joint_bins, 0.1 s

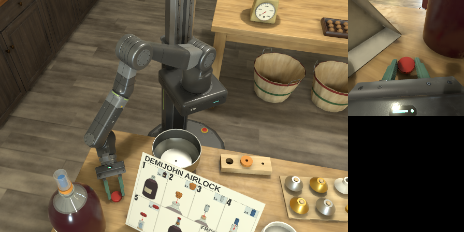R joints 69 68 65 82 48 58, 442 -553 16, 84 -11 -54, -13 -99 0, 42. Torso joints 462. Base. Camera 1065 -638 1118, -60 31 -73, 43 90 3

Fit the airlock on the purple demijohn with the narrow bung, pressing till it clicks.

128 128 128 128 128 128 73 128 128 128 128
